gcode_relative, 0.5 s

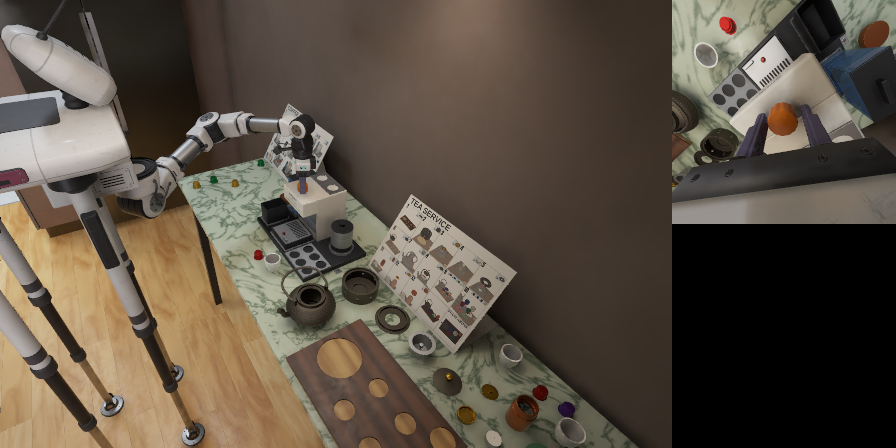R 736 -99 233, -1 0 -100, 45 89 0, 47. Base. Camera 193 -1096 964, 45 64 -62, 84 -54 4

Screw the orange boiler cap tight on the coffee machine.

G91 G1 X0.2 Y-1.0 Z0.4 A-0.4 B0.2 C54.7 S46.5
